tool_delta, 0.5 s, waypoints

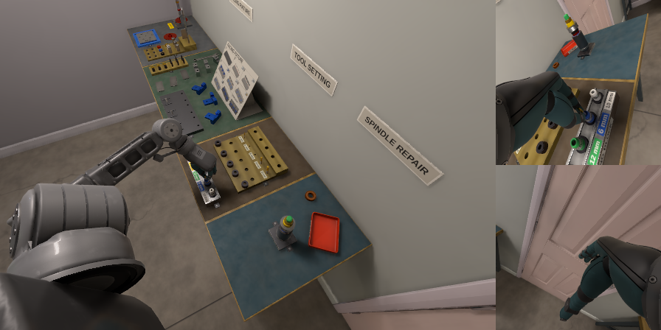R 345 298 -346, 0 100 0, 89 0 45, 96, tips 15 -12 123, 21 106 124, 4 106 125, -13 107 122. L -150 704 426, 0 100 0, -95 0 30, 0, tips 15 -39 124, 17 -52 125, 7 -44 68, -10 -41 61. Base. Head 63 56. Camera 783, 0 83 56, 100 0 0

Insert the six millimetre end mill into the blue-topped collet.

R500500500 L494490466500500500511t500511500i498488500m500501504r500500503 B500500500
